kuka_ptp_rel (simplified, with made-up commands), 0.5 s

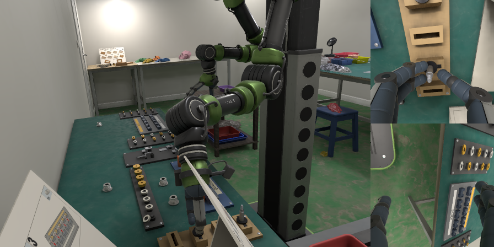R joints -8 -46 143 0 -109 0, 225 -200 122, 47 6 -88, 87 12 47, 126, tips 0 -75 146, 12 74 147, -12 74 147. L joints 28 18 75 -32 -68 -126, 532 527 49, -1 0 -100, 22 98 0, 15, tips 0 17 145, 12 -15 147, -12 -16 146. Torso joints 702. Base. Camera 706 1006 450, -30 -90 -31, -94 33 -6

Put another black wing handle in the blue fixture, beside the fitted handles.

L: GRIP(0.6)
L: SET_thumb({thumb_x 0.0, thumb_y -7.4, thumb_z 0.1})
L: SET_index({index_x 0.0, index_y 8.5, index_z 0.1})
L: SET_middle({middle_x 0.0, middle_y 8.8, middle_z 0.3})
